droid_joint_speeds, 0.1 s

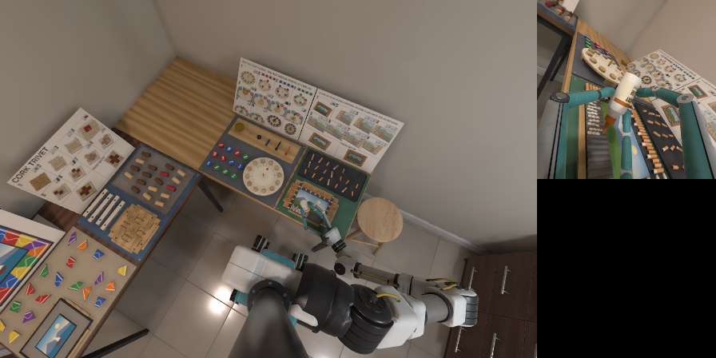R joints 42 57 -118 117 77 44 38, 363 -34 77, 54 84 -10, 84 -52 17, 37, tips 0 -28 199, 20 12 199, -20 12 199. Torso joints 486. Camera 26 13 1179, 33 15 -93, 39 -92 0

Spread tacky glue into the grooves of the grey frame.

[-0.03, -0.01, -0.03, -0.07, -0.07, 0.05, 0.05, 0.88, 0.000, 0.000, 0.000, 0.000, 0.000, 0.000, 0.000, 0.000, 0.000, 0.000]
